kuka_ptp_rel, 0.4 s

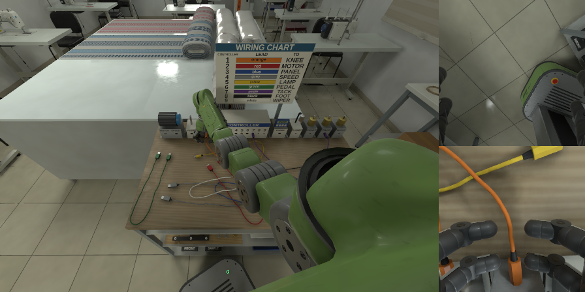R joints 9 51 7 38 140 121 71, 664 -285 32, -4 3 -100, 53 85 0, 23, tips 18 -20 131, 18 19 130, -18 20 131, -18 -19 131. L joints 54 -20 59 74 61 -149 119, 298 500 26, 0 0 -100, 38 -93 0, 126, tips 18 74 147, 18 -74 147, -18 -74 147, -18 74 147. Torso joints 720. Base. Head -30 50. Camera 100 -38 712, 56 -32 -76, -50 -87 0

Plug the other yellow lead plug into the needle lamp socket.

R: PTP_REL {A1 0.01, A2 -0.44, A3 0.69, A4 0.41, A5 -0.58, A6 1.00, A7 -0.57}
R: GRIP(23.5)
R: SET_thumb({thumb_x 0.0, thumb_y 1.7, thumb_z -1.1})
R: SET_index({index_x 0.0, index_y -1.6, index_z -0.2})
R: SET_middle({middle_x 0.0, middle_y -1.7, middle_z -0.1})
R: SET_ring({ring_x 0.0, ring_y 1.4, ring_z 0.1})
L: PTP_REL {A1 0.06, A2 -0.03, A3 0.02, A4 0.03, A5 0.04, A6 -0.02, A7 -0.03}
